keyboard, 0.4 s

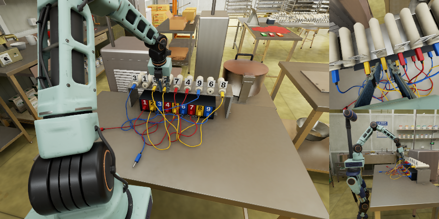R -15 434 759, 8 93 36, 97 0 -22, 25. Base. Camera 1465, -2 60 80, 100 3 0

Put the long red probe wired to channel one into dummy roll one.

> a9 r24 s37 q1
